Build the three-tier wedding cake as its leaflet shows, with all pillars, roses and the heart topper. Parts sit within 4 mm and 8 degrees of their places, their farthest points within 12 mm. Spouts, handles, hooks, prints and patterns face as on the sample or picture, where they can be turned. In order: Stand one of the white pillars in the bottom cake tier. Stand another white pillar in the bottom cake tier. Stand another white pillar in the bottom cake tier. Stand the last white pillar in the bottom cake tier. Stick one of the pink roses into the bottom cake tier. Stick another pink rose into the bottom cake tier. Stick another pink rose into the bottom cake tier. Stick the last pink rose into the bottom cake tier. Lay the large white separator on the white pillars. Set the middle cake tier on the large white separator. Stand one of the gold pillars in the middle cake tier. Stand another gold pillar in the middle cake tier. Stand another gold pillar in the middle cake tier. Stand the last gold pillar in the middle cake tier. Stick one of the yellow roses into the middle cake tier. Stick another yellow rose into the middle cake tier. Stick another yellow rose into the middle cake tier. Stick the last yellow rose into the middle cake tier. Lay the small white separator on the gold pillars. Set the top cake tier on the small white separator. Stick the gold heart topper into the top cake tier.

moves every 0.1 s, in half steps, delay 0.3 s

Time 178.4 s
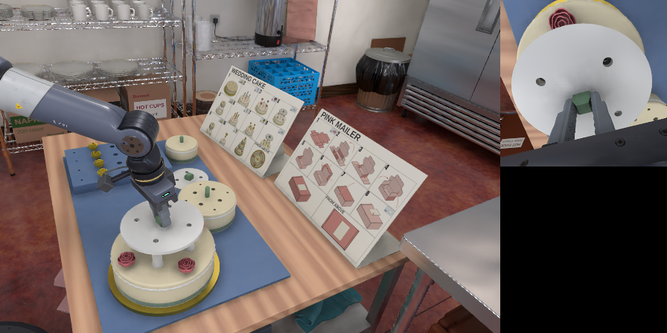C532 R461641415513599511433501574022e375548399

R498522496
R498524496
R498526496
R498528496
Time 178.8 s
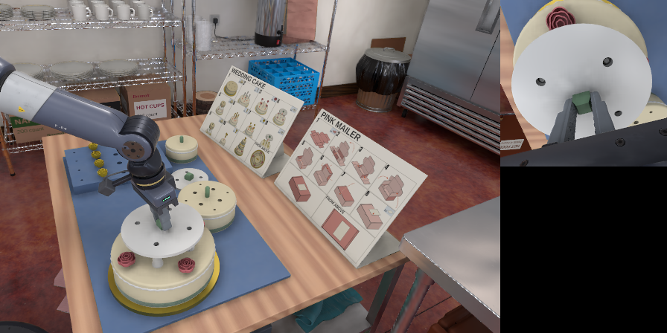C532 R461644415513599511433501574022e376549400

R498532496
hold
hold
R498518496
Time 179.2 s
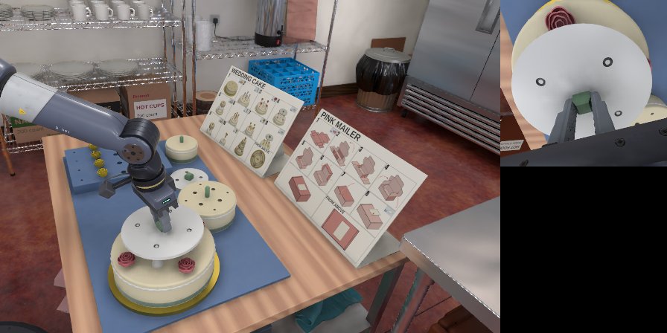C532 R461645415513599511433500574022e377549400

R498504496
R498502496
hold
hold
R498502496502500499516
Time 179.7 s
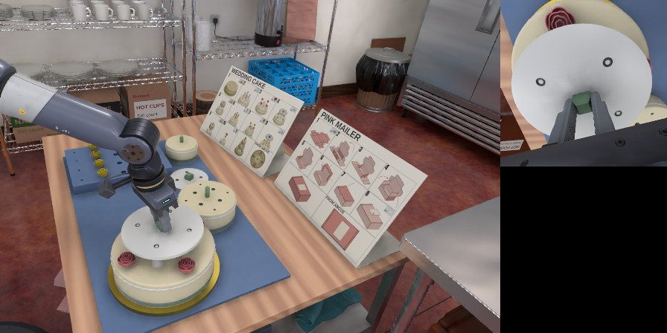C532 R461645415513599511433500574022e377549400

hold
hold
R499502498
R499494498
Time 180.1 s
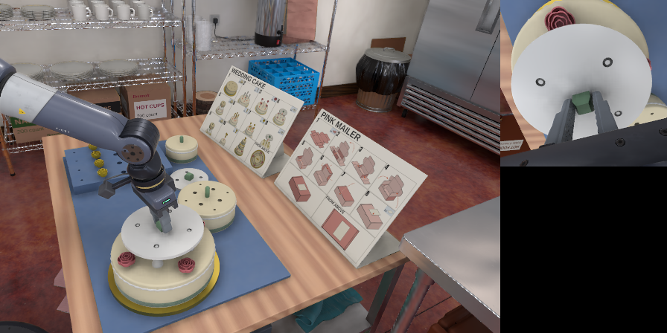C532 R461645415513598512433500574031e377549400

R498478496
R500464500
R503460510
R510472531500506500495
